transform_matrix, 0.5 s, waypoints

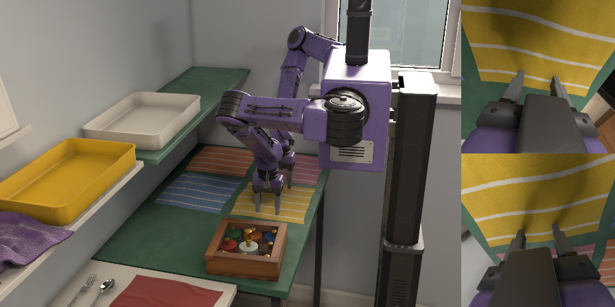R 296 -276 801, 0 0 -100, 100 -6 0, 56. L 309 -89 801, 0 -1 -100, -100 6 0, 56. Base. Camera 22 1445 1709, 24 -88 -41, -97 -24 -3
right matrix: 0.063 0.998 -0.003 0.296 0.998 -0.063 -0.001 -0.276 -0.001 -0.003 -1.000 0.801; gripper: 0.056
left matrix: -0.063 -0.998 0.003 0.309 -0.998 0.063 -0.007 -0.089 0.007 -0.003 -1.000 0.801; gripper: 0.056
base: 0.000 0.000 0.000

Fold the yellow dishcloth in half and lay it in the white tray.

right matrix: 0.063 0.998 -0.006 0.296 0.998 -0.063 0.000 -0.276 0.000 -0.006 -1.000 0.791
left matrix: -0.063 -0.998 0.003 0.308 -0.998 0.063 -0.007 -0.088 0.007 -0.003 -1.000 0.790
